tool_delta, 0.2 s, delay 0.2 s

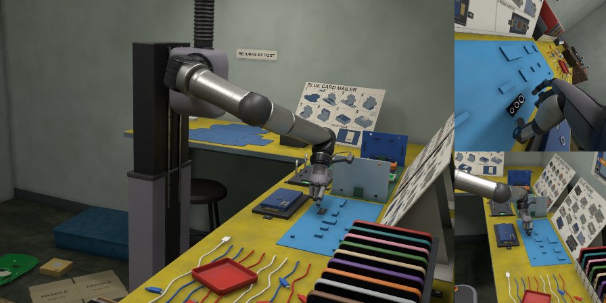R 289 489 1365, -1 100 0, -29 0 -96, 35, tips 13 6 93, 13 73 94, 6 36 62, -8 34 55. Base. Camera 515, 1 24 97, 100 -4 0

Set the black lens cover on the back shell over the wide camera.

R511500515500501512499t500501500i500500500m500500500r500500499 B500500500
